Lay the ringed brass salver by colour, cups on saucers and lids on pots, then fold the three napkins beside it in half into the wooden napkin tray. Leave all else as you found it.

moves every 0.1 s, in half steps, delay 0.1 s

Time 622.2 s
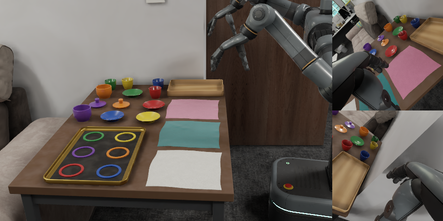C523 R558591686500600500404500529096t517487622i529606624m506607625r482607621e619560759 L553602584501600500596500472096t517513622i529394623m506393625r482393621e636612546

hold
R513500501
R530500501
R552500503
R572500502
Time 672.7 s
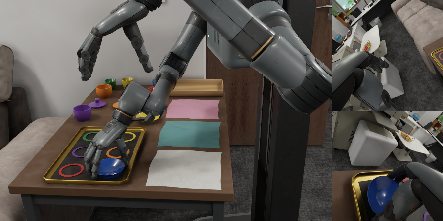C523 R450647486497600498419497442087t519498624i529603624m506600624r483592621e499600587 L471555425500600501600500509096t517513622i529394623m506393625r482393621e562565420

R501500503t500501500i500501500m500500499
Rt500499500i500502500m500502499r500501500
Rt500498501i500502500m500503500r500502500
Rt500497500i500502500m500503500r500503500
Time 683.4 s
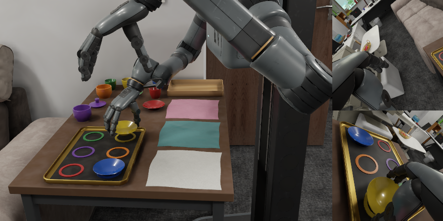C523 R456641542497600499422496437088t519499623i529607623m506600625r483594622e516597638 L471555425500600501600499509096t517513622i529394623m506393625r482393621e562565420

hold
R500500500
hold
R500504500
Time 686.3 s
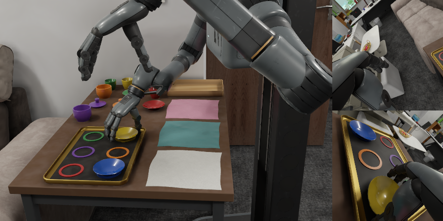C523 R456647542497600498422496438095t519496623i530610621m506604625r483598622e518598638 L471555425500600501600499509096t517513622i529394623m506393625r482393621e562565420

Ri501511493m500510496r499514496
Rt499491496i501506497m500505498r499509496
Ri500500501m500501500
R498498499t499499499i500496502r500501499
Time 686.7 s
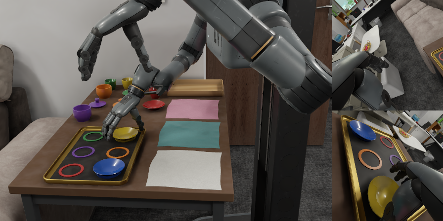C523 R456647542497600498422496438096t518481618i531622614m506614621r481612618e518598638 L471555425500600501600499509096t517513622i529394623m506393625r482393621e562565420

R496492499t499500500i499495503
R496482499i499495503r500501500
R499466502i500496503
R498444512i500496503
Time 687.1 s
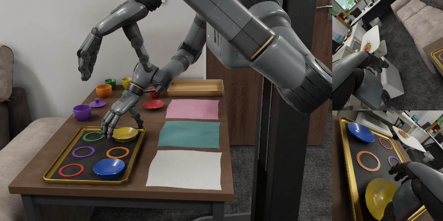C523 R455644542497600498422496438096t517480618i530616617m506614621r481613618e517598637 L471555425500600501600499509096t517513622i529394623m506393625r482393621e562565420

R493438529500504500500
R483458556500508500500
R477480579503512499500
R474490591502514501500
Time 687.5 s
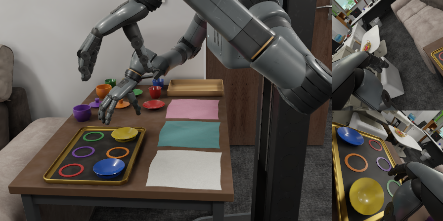C523 R452633551496600499419496441096t517481618i530613620m506614621r481614618e517594643 L471555425500600501600499509096t517513622i529394623m506393625r482393621e562565420

R474494593502516501500
R473494595502516501500e527456549
R471494594502514501500e525452546
R472494592502514501500e526454540
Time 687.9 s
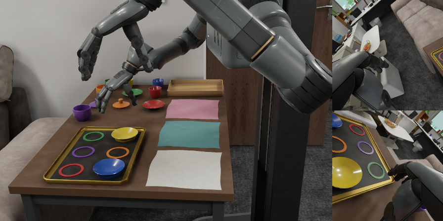C523 R446632571496600500413497451096t517481618i530613620m506614621r481614618e523585654 L471555425500600501600499509096t517513622i529394623m506393625r482393621e562565420

R476496591502516501500
R480496593502516501500
R488496594502514501500
R499498594502510501500
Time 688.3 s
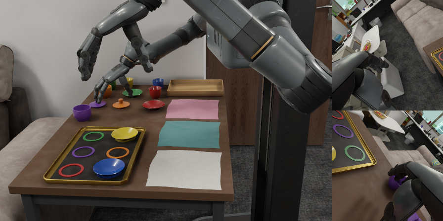C523 R441631592496600501408497461096t517481618i530613620m506614621r481614618e529575662 L471555425500600501600499509096t517513622i529394623m506393625r482393621e562565420

R508500593500508500500
R516500594500508500500
R522500596502510501500
R524502595502510501500e543432516
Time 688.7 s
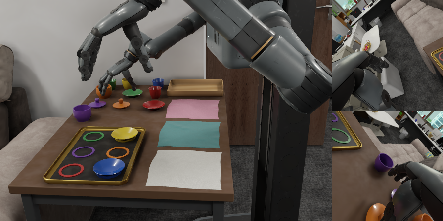C523 R443631613496600502405496468096t517481618i530613620m506614621r481614618e539562668 L471555425500600501600499509096t517513622i529394623m506393625r482393621e562565420

R525502593502508501500e536432512
R522502594502508501500e538446506
R522502594503508499500
R523502597503508499500
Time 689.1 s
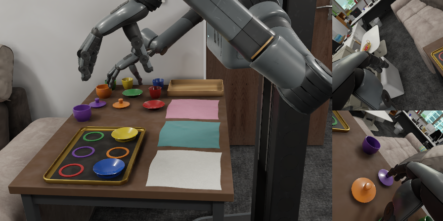C523 R449631636495600503403496475096t517481618i530613620m506614621r481614618e550545671 L471555425500600501600499509096t517513622i529394623m506393625r482393621e562565420

R521506585502508501500
R517514568500508500500
R512522547
R505532521
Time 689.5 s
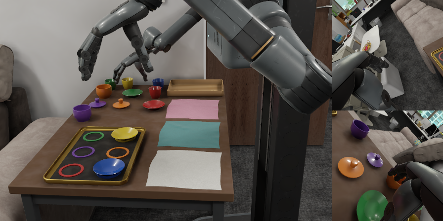C523 R452633650495600503402496479096t517481618i530613620m506614621r481614618e554541671 L471554425500600501600500509096t517513622i529394623m506393625r482393621e562565420

R500530504
R500516500
hold
hold
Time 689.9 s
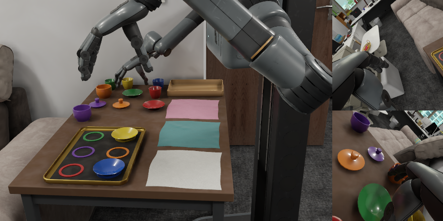C523 R453638652496600504402496479096t517481618i530613620m506614621r481614618e553544671 L470555425500600501600499509096t517513622i529394623m506393625r482393621e562565420

hold
hold
Re515528495
Re532554489
R500500500502502501500e532562484
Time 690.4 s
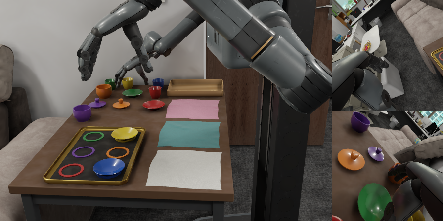C523 R453638652496600504402497479096t517481618i530613620m506614621r481614618e555547670 L470555425500600501600499509096t517513622i529394623m506393625r482393621e562565420

Re531564480
R500498500e531570473
Re527574468
R501500503e523578462
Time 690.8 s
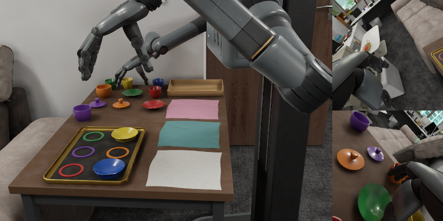C523 R453638652495600504402496480096t517480618i530613620m506614621r481614618e562561666 L471555425500600501600499509096t517513622i529394623m506393625r482393621e562565420

Re520580454
Re513582447
Re505580442
Re499574442
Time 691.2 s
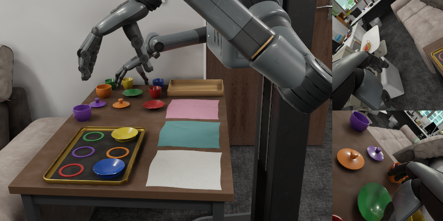C523 R453638652495600504402496480096t517480618i530613620m506614621r481614618e567578656 L471554425500600501600500509096t517513622i529394623m506393625r482393621e562565420

R502500501e498546461
Re499516487
hold
hold
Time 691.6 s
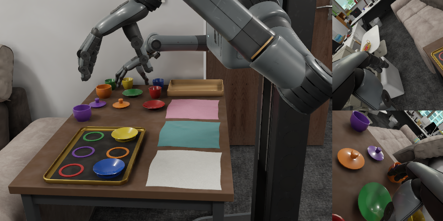C523 R453638652495600504402496479096t517480618i530613620m506614621r481614618e567589648 L471555425500600501600499509096t517513622i529394623m506393625r482393621e562565420

hold
R500506500
R500512500
R500518500
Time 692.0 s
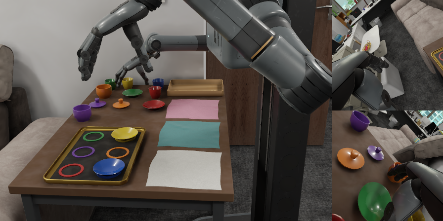C523 R453638652495600504402496479096t517480618i530613620m506614621r481614618e567589648 L471555425500600501600499509096t517513622i529394623m506393625r482393621e562565420

R500522500
R501526498
R503526499
R503522499501500498500
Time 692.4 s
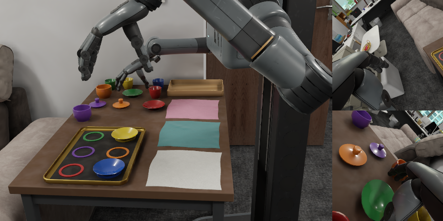C523 R453643652495600504402496479096t517481618i530613620m506614621r481614618e566590647 L471555425500600501600500509096t517513622i529394623m506393625r482393621e562565420

R501518498
R500512500
R500510500
hold
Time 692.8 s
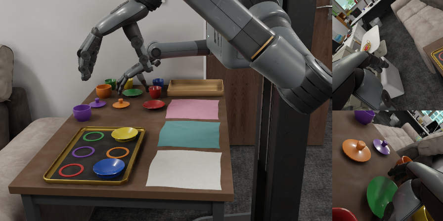C523 R453647651496600505402497479096t517480618i530613620m506614621r481614618e566591646 L471555425500600501600499509096t517513622i529394623m506393625r482393621e562565420

hold
hold
Rt500504502i499495502m500495501r500499501
Rt501509504
Rt500503502i499495502m500495501
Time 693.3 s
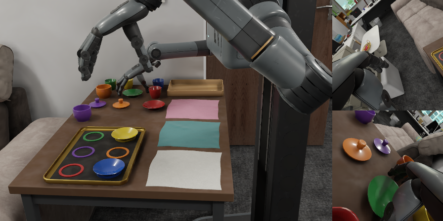C523 R453648651496600505402497479096t517481619i530612620m506613621r481614618e566591646 L471555425500600501600499509096t517513622i529394623m506393625r482393621e562565420

Rt500502501i499495502m500495501r500501500
Rt500501500i499495502m500495501
Ri499495502m500495501
Rt501504501i499495501m500496501r500501500
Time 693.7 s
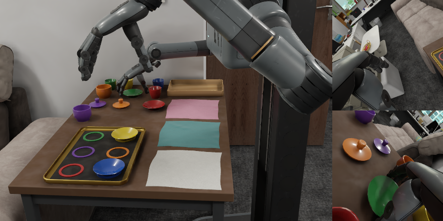C523 R453648651496600505402497479096t517486621i529605623m506606623r481614618e566591646 L471555425500600501600499509096t517513622i529394623m506393625r482393621e562565420

Rt501505501i499495501m500496501r500501500
Rt501506501i499495501m500496501r500501500
Rt501507501i499495501m500496501
Rt501507501m500497501
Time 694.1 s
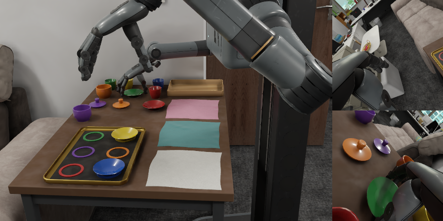C523 R453648651496600505402497479093t518491622i528600624m506601624r481615618e566591646 L471555425500600501600499509096t517513622i529394623m506393625r482393621e562565420

Rt501507502
Rt501509502
Rt501509502
Rt501507502i500498501m500499500
hold
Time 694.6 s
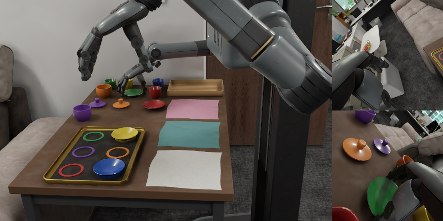C523 R453648651496600505402497479086t519496624i528599624m506599625r481615618e566591646 L471555425500600501600500509096t517513622i529394623m506393625r482393621e562565420

Rm500498500
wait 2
R500498500
R500496500
R499492502
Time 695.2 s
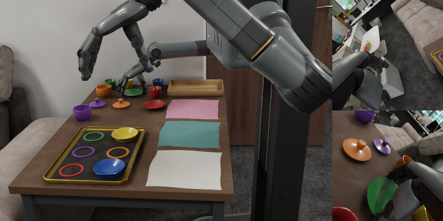C523 R453647651496600505402497479087t519496624i529600624m506599625r481615618e566591646 L471555425500600501600500509096t517513622i529394623m506393625r482393621e562565420

R499486502
R500478500
R501470498
R500454494
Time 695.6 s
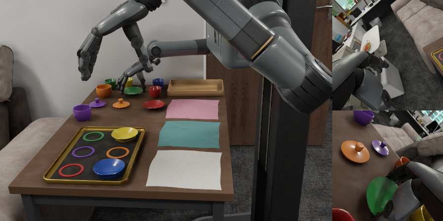C523 R453644652496600505402497480087t520496624i529601624m506599625r481615618e566590646 L471555425500600501600499509096t517513622i529394623m506393625r482393621e562565420

R497448486
R492460465500496500500
R486478446500492500500
R484492436500490500500
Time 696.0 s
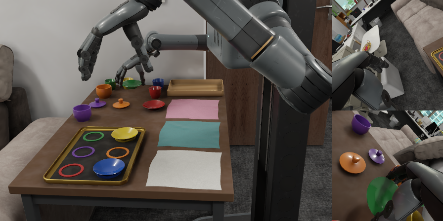C523 R452635648496600505402497478087t520496624i529601624m506599625r481615618e566589648 L471554425500600501600500509096t517513622i529394623m506393625r482393621e562565420

R480496428499490502500
R481498426500490500500
R481500426498490499500
R482500429498492499500
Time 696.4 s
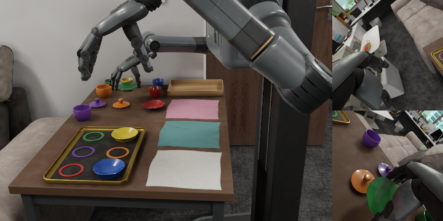C523 R449634632496600504404497471087t520496624i529601624m506599625r481615618e562592647 L471555425500600501600499509096t517513622i529394623m506393625r482393621e562565420

R483500427500492500500
R481498426499490502500e469524480
R481498426499490502500e467524479
R481500426500490500500
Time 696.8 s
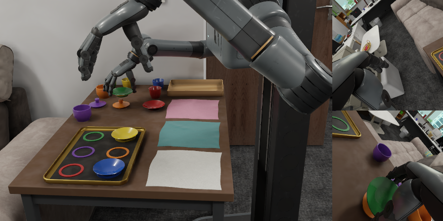C523 R445634616495600504407497465087t520496624i529601624m506599625r481615618e555596644 L471554425500600501600500509096t517513622i529394623m506393625r482393621e562565420

R481500426500490500500
R483500427500490500500
R483500427497492501500
R482498429497492501500
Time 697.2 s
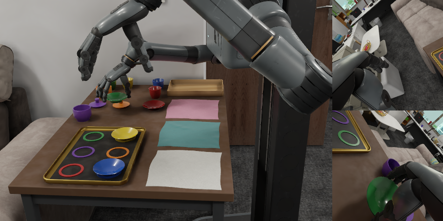C523 R441634600495600504409497458087t520496624i529601624m506599625r481615618e547600640 L470555425500600501600499509096t517513622i529394623m506393625r482393621e562565420

R481498426500490500500
R481500426500490500500
R481500426500490500500
R483498427499492502500
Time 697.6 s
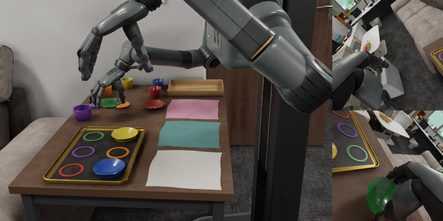C523 R436634584495600503413497452087t520496624i529601624m506599625r481615618e537604635 L471555425500600501600500509096t517513622i529394623m506393625r482393621e562565420

R483498427499492502500
R482498429498490499500
R481498426498490499500
R480500428500490500500
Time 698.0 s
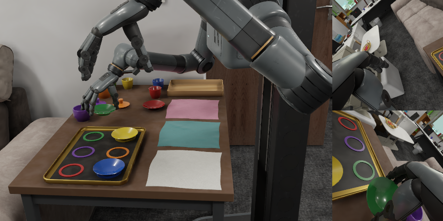C523 R433634568494600502416496446087t520496624i529601624m506599625r481615618e527606628 L471555425500600501600500509096t517513622i529394623m506393625r482393621e562565420

R482500429500490500500
R484500430499492502500
R483502432499492502500
R489514451
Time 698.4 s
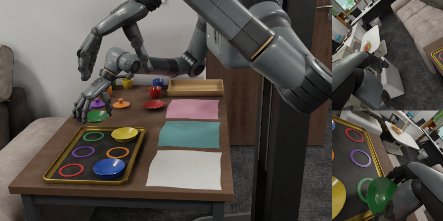C523 R428634550494600502421496439087t520496624i529601624m506599625r481615618e516607618 L471555425500600501600499509096t517513622i529394623m506393625r482393621e562565420

R493528474498496499500
R497534490
R500528500
R501516503
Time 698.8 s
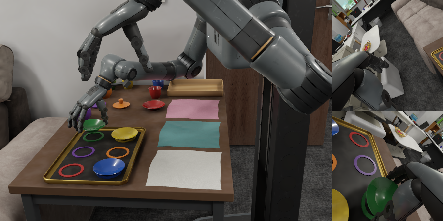C523 R427639544494600502422497437087t520496624i529601624m506599625r481615618e515607615 L470555425500600501600499509096t517513622i529394623m506393625r482393621e562565420

hold
hold
R500500500
R500504500
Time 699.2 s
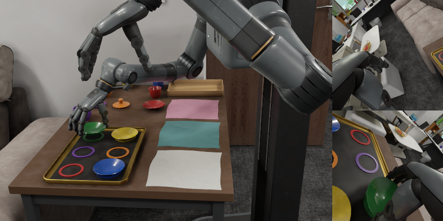C523 R427641545494600501422496437087t520496624i529601624m506599625r481615618e516607616 L471555425500600501600499509096t517513622i529394623m506393625r482393621e562565420

R500508500
R500510500
R500510500
R500510500
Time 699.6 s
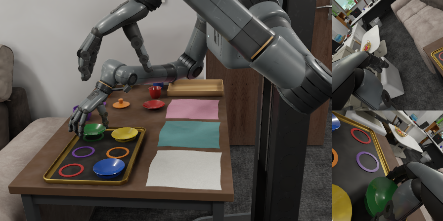C523 R427643545494600501422496437087t520496624i529601624m506599625r481615618e516607615 L471555425500600501600499509096t517513622i529394623m506393625r482393621e562565420

R500510500
R500510500
R500510500
R500508500
